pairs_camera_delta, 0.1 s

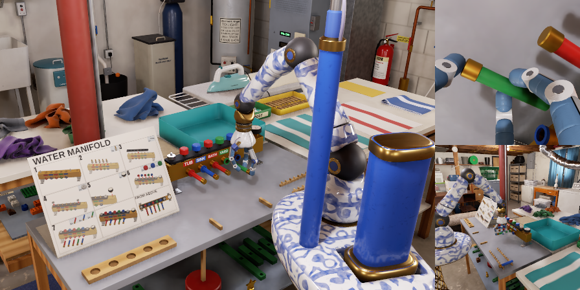R 92 80 1711, -1 91 41, -62 -33 72, 38, tips 0 -55 147, 13 3 148, -13 3 148. Base. Camera 856, 2 -91 -41

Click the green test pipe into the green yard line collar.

position x=-11 y=-1 z=+4 rotation rx=+0.1 ry=-0.1 rz=+0.3 grip=-15 thumb thumb_x=+0 thumb_y=+2 thumb_z=+0 index index_x=-17 index_y=-3 index_z=-7 middle middle_x=+17 middle_y=-3 middle_z=-7
